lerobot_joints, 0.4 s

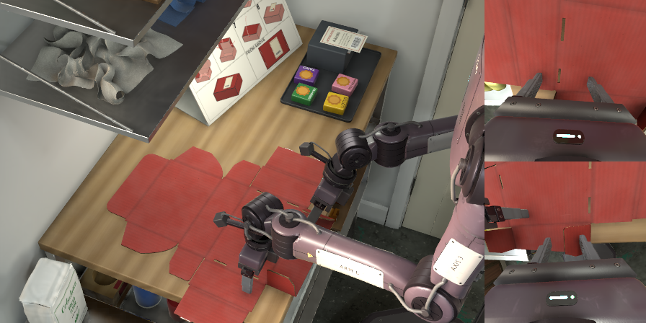R joints -19 2 -27 103 3 -65 30, 366 -19 870, 26 23 -94, -10 -96 -26, 56. L joints 2 3 -13 82 -16 -80 23, 448 135 835, 5 0 -100, -10 -99 0, 90. Torso joints 905. Base. Camera 207 915 2135, 22 -62 -76, -94 -33 0
{"right_j1.pos": -18.7, "right_j2.pos": 2.1, "right_j3.pos": -27.0, "right_j4.pos": 102.9, "right_j5.pos": 3.0, "right_j6.pos": -65.4, "right_j7.pos": 29.9, "right_grip.pos": 51, "left_j1.pos": 1.8, "left_j2.pos": 2.6, "left_j3.pos": -13.5, "left_j4.pos": 82.1, "left_j5.pos": -15.6, "left_j6.pos": -80.2, "left_j7.pos": 23.1, "left_grip.pos": 82, "t1.pos": 905.5, "forward.pos": 0.0, "left.pos": 0.0, "turn_left.pos": 0.0}

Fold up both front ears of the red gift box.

{"right_j1.pos": -19.3, "right_j2.pos": -5.4, "right_j3.pos": -16.9, "right_j4.pos": 97.9, "right_j5.pos": -8.8, "right_j6.pos": -64.0, "right_j7.pos": 27.9, "right_grip.pos": 51, "left_j1.pos": 2.1, "left_j2.pos": 2.9, "left_j3.pos": -15.6, "left_j4.pos": 81.3, "left_j5.pos": -14.0, "left_j6.pos": -79.2, "left_j7.pos": 24.5, "left_grip.pos": 82, "t1.pos": 905.0, "forward.pos": -0.1, "left.pos": 0.0, "turn_left.pos": 0.0}
